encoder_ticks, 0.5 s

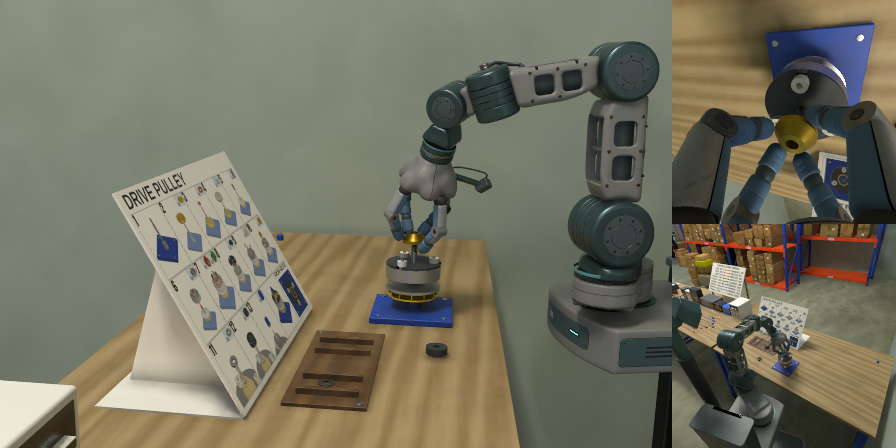R joints -58 60 -7 117 38 53 -62, 458 -16 160, 16 -38 -91, 91 42 -2, 34, tips 0 -27 158, 43 0 160, 0 27 158, -10 0 156. Torso joints 540. Base. Camera 776 1394 473, -12 -97 -21, -99 12 1
1390,2732,1970,3376,2486,2652,1344,34,0,-27,158,43,0,160,0,27,158,-10,0,156,540,0,0,2048

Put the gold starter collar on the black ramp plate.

1390,2739,1974,3402,2457,2626,1373,34,0,-26,158,33,0,158,0,27,158,0,0,151,540,0,0,2048
